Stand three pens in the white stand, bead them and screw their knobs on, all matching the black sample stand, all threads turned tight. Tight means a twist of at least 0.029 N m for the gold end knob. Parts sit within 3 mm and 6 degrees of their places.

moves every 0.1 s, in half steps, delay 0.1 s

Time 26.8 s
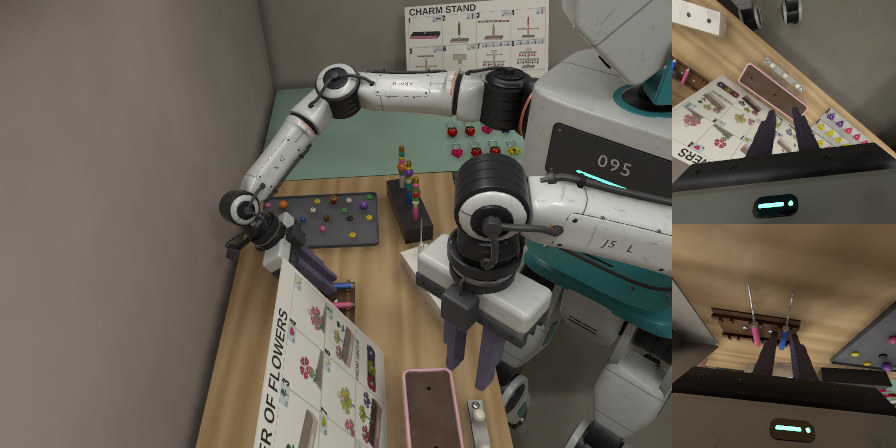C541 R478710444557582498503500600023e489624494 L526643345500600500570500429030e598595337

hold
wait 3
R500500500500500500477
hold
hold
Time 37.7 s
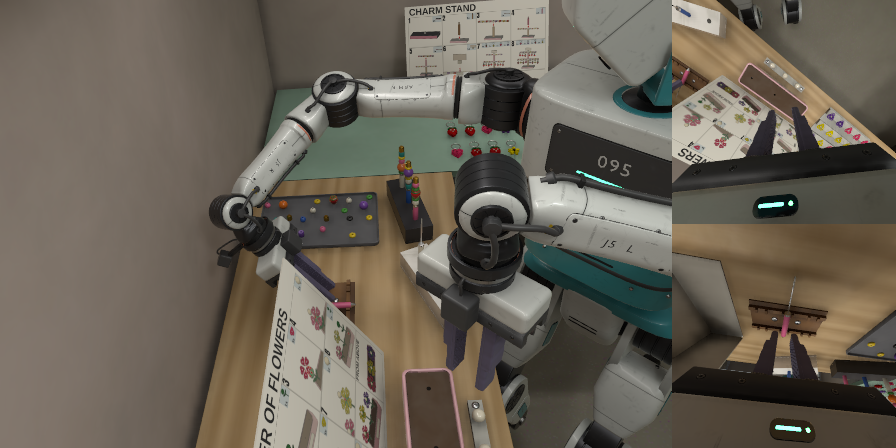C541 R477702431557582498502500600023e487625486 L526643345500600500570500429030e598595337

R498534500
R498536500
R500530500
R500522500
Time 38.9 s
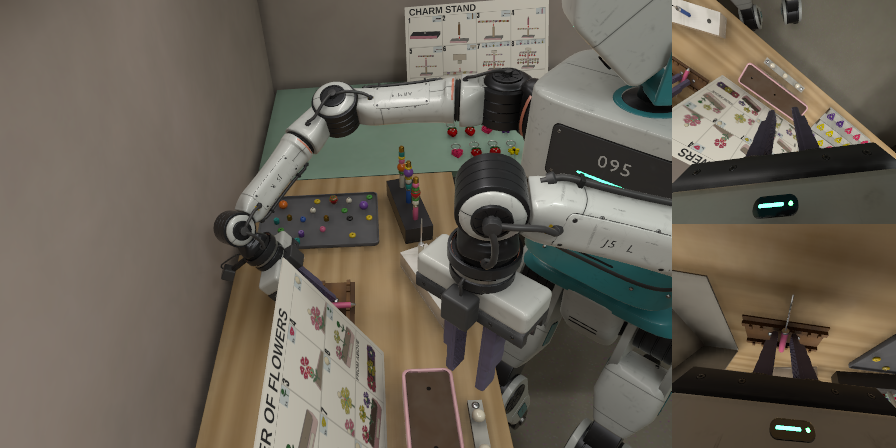C541 R477711431557582498502500600023e487629484 L526643345500600500570500429030e598595337

hold
hold
hold
R500488500
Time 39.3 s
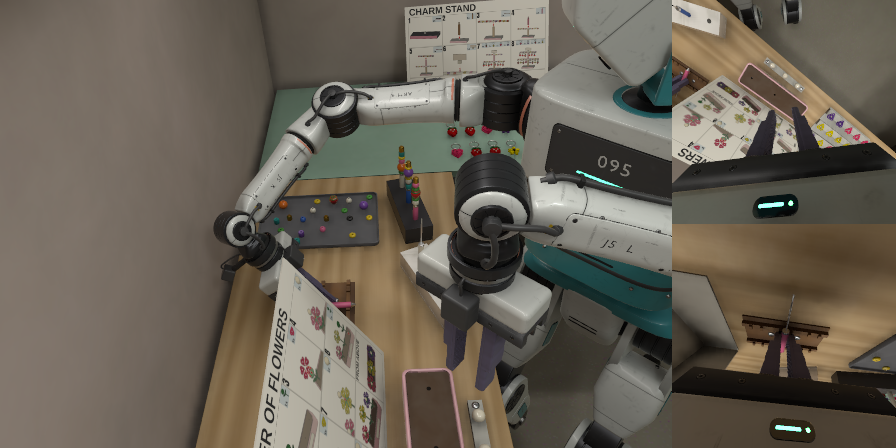C541 R477711431557582499502500600011e487629484 L526643345500600500570500429030e598595337

R502468500
R508452500502502504500
R518450501506506510500
R526460501511510516500
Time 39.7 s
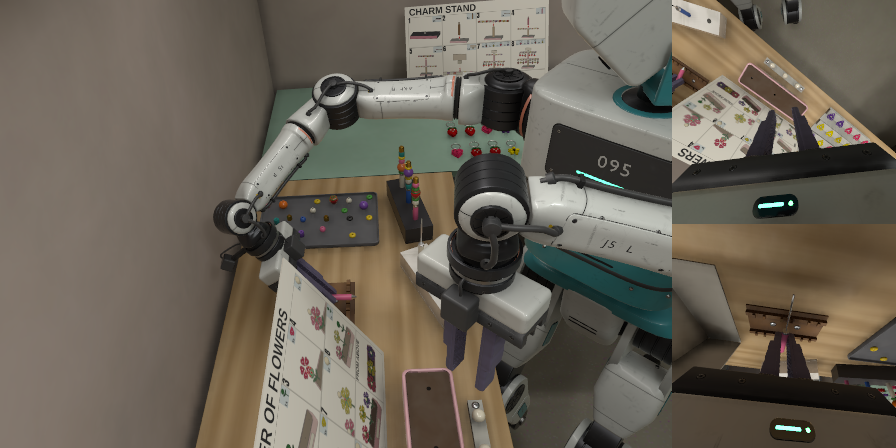C541 R479702431553585499505498600011e487624489 L526643345500600500570500429030e598595337

R530474501515512523500
R534484499515514527500
R538486499515514527500e509476526
R538486499515516527500e506476512
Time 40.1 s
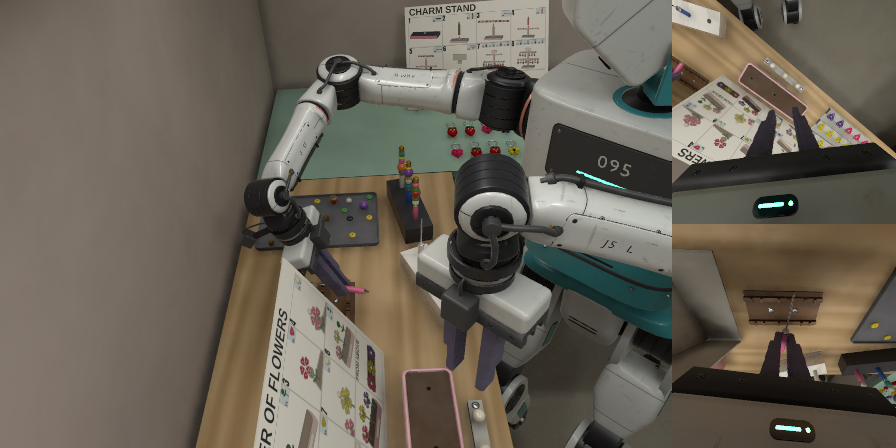C541 R486697431535593505516489598011e490619497 L526643345500600500570500429030e598595337

R536486499515516527500
R538486499517516527500
R540488498517514527500
R540490498517514527500
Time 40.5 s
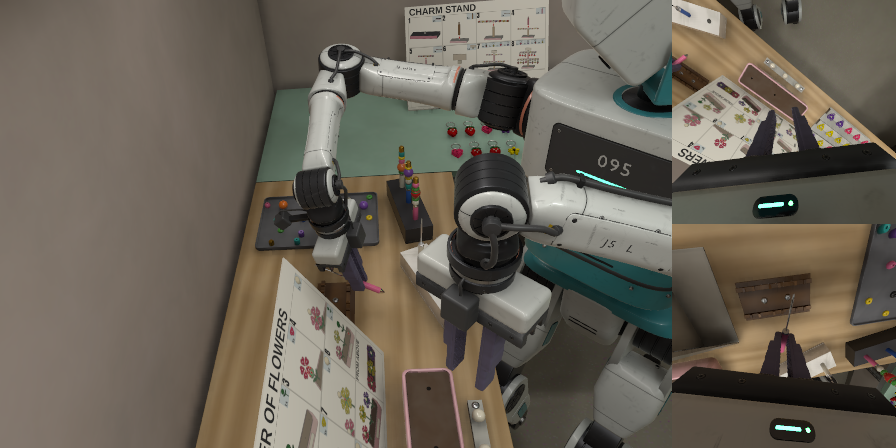C541 R494695431518598512529483594011e490616497 L526643345500600500570500429030e598595337

R540490498515516527500
R542492498515516527500
R542492496515516529500
R542492496517516529500e495468424
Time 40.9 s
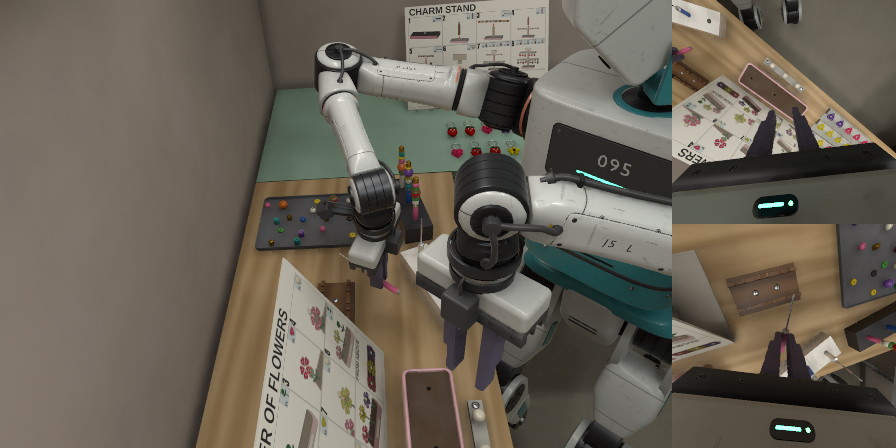C541 R504693430496597524545480587011e488610485 L526643345500600500570500429030e598595337

R538492495517516527500
R536492495515516527500
R538492495515514527500
R540490496515514529500
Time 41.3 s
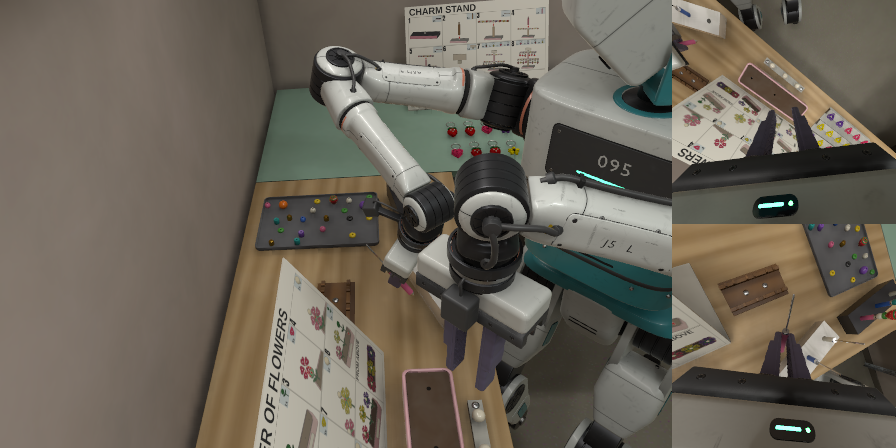C541 R512691429480591537559481579011e489604465 L526643345500600500570500429030e598595337

R538490495515516529500
R538490495515516527500
R538492495517516527500
R540492496517516529500e552492398
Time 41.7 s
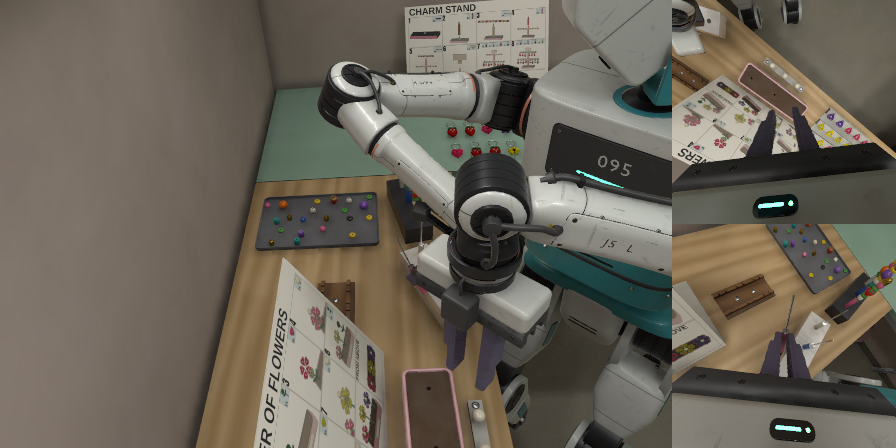C541 R520689429467581548569486571011e494603448 L526643345500600500570500429030e598595337

R546492496515516529500e566482400
R548490494515514527500e570490409
R544492496515514527500e563508420
R538494497513514523500e554512438
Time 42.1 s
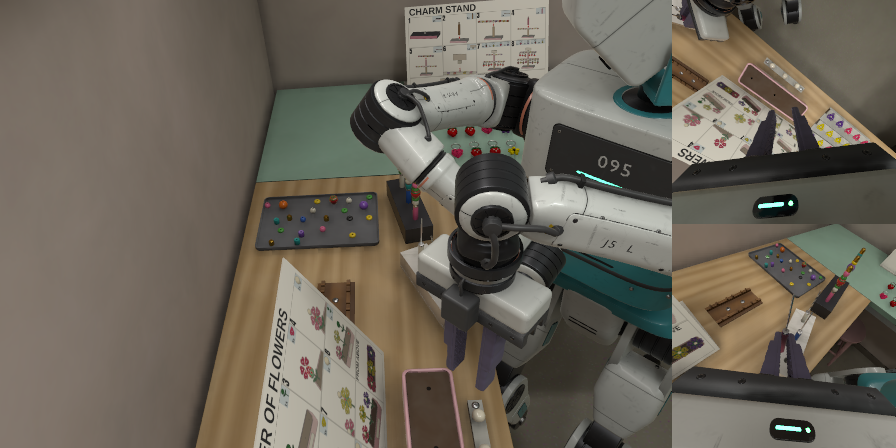C541 R530687427457566562579494561011e507601426 L526643345500600500570500429030e597595337

R528496497509510516500e548502456
R518498499506506510500
hold
R500500500
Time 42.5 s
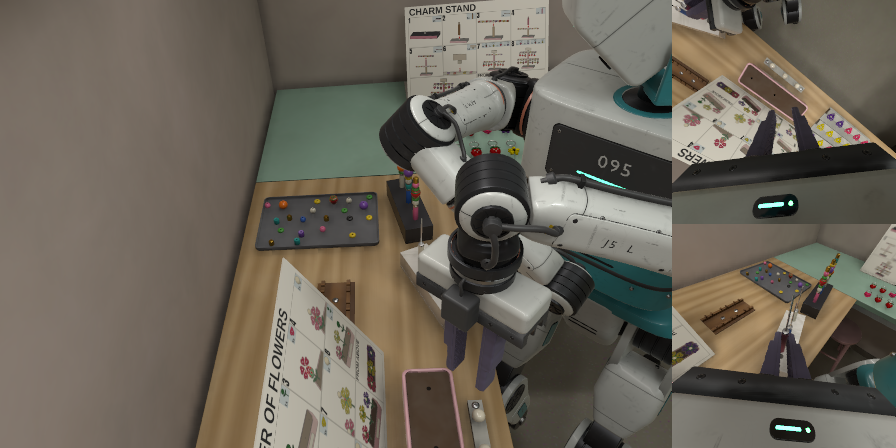C541 R535686427455556569583500555011e517602416 L526643345500600500570500429030e598595337

hold
hold
hold
R500512500
R502526498
